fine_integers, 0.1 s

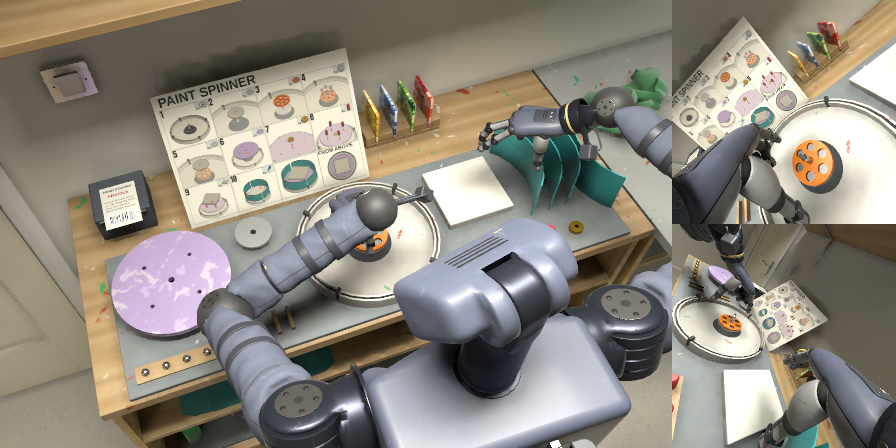R 541 -322 178, 15 20 -97, 57 78 25, 96, tips 15 -12 123, 24 105 124, 6 106 125, -10 40 66, -21 39 60. L 516 6 107, -1 3 -100, -100 -6 1, 72, tips 15 13 123, 16 -105 124, 6 -45 79, -10 -40 66, -21 -39 60. Base. Camera -208 246 1199, 56 -15 -82, -30 -95 -3
54132,-32201,17848,9432,28910,3622,9600,1512,-1230,12299,2388,10538,12435,590,10634,12532,-1017,4015,6622,-2111,3862,6005,51582,644,10676,-22714,21495,367,7241,1476,1255,12286,1564,-10521,12361,584,-4451,7891,-989,-4029,6596,-2150,-3866,5972,0,0,0

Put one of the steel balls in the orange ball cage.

54131,-32193,17850,9431,28909,3623,9600,1492,-1200,12307,2352,10555,12428,547,10635,12532,-1035,4058,6634,-2077,3865,5996,51580,641,10669,-22713,21497,369,7185,1484,1248,12302,1479,-10544,12329,666,-4311,7440,-1007,-3982,6594,-2128,-3866,5976,0,1,1
